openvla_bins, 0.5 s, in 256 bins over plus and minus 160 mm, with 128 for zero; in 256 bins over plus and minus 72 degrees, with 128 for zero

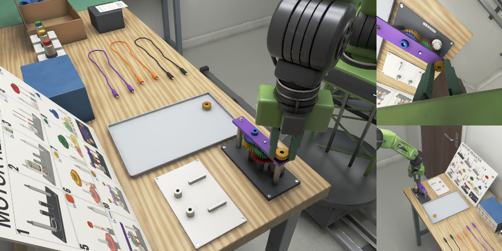R 173 57 569, 4 75 66, 98 11 -18, 24. Camera 514, -4 -75 -66

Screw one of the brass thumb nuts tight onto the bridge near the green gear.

128 128 128 128 135 135 95
